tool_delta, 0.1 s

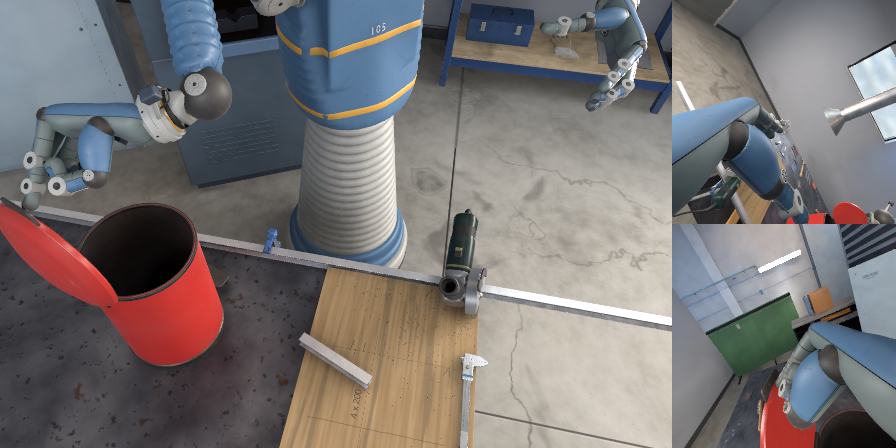R -470 592 523, -50 52 -69, -85 -15 51, 0, tips 37 70 129, 32 77 198, 11 70 120, -19 65 107. L 512 608 936, -88 8 -46, -47 -25 85, 154, tips 26 17 196, 37 -167 199, 7 -168 200, -22 -169 194. Camera 2071, 0 78 62, 100 0 0

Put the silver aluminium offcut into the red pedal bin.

R491500487t501501501i499500500m500500501r500500500 L500500500500500500500
